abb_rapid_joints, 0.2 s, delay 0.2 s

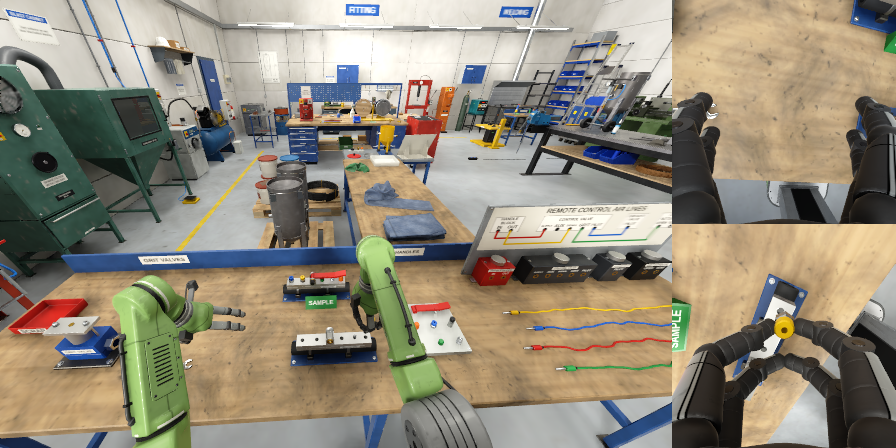R joints -11 -9 89 38 75 -165 -118, 506 -113 162, 1 -1 -100, -91 -42 0, 12, tips 18 -13 146, 18 15 146, -18 6 143, -18 -6 143. L joints 22 -15 66 79 137 144 -154, 516 313 158, 38 -9 -92, 11 -98 14, 126, tips 18 74 147, 18 -74 147, -18 -74 147, -18 74 147. Torso joints 731. Base. Camera 122 -4 739, 84 -5 -54, -6 -100 0
T_ROB_R: MoveAbsJ [-11.4,-8.9,89.5,38.2,75.0,-165.2,-118.2], vmax, fine, tool0;
T_ROB_R: g_MoveTo 12.4;
T_ROB_R: Set_thumb [18.4,-13.4,146.1];
T_ROB_R: Set_index [18.4,15.0,146.2];
T_ROB_R: Set_middle [-18.4,5.9,143.0];
T_ROB_R: Set_ring [-18.4,-6.0,143.1];
T_ROB_L: MoveAbsJ [22.2,-15.0,66.4,79.2,137.0,144.2,-153.8], vmax, fine, tool0;
T_ROB_L: g_MoveTo 126.1;
T_ROB_L: Set_thumb [18.4,74.0,146.6];
T_ROB_L: Set_index [18.4,-74.1,146.5];
T_ROB_L: Set_middle [-18.4,-74.1,146.5];
T_ROB_L: Set_ring [-18.4,74.1,146.5];
Set_torso [731.4];
Set_base [0.0,0.0,0.0];

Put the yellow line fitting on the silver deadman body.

T_ROB_R: MoveAbsJ [-25.3,-0.1,80.7,36.0,68.3,-157.3,-141.5], vmax, fine, tool0;
T_ROB_R: g_MoveTo 0.5;
T_ROB_R: Set_thumb [18.4,-2.5,141.6];
T_ROB_R: Set_index [18.4,-1.7,139.5];
T_ROB_R: Set_middle [-18.4,-0.7,139.8];
T_ROB_R: Set_ring [-18.4,0.5,139.7];
T_ROB_L: MoveAbsJ [22.2,-14.9,67.1,78.9,136.6,144.8,-154.3], vmax, fine, tool0;
Set_torso [728.1];
Set_base [-0.1,-0.2,0.0];
